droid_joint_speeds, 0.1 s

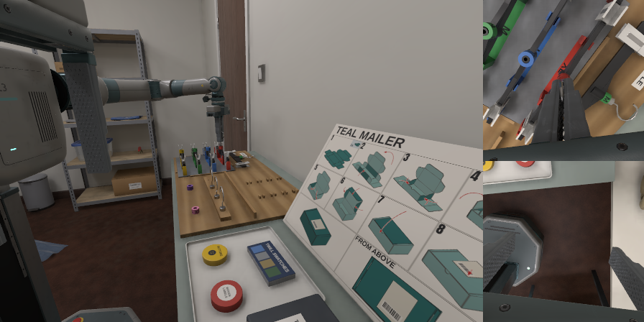R joints -16 129 20 120 123 -72 37, 456 -392 277, 0 0 -100, 0 -100 0, 128. L joints 91 71 -88 94 -90 93 -11, 564 537 128, 0 0 -100, 55 83 0, 3. Torso joints 703. Base. Camera 612 -589 352, 5 96 -29, 100 -6 -3

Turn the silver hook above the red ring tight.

[0.00, 0.00, 0.00, 0.00, 0.00, 0.00, 0.00, 0.00, -0.04, -0.05, 0.05, -0.05, -0.04, 0.07, -1.93, 1.00, 0.000, 0.000, 0.000, 0.00]
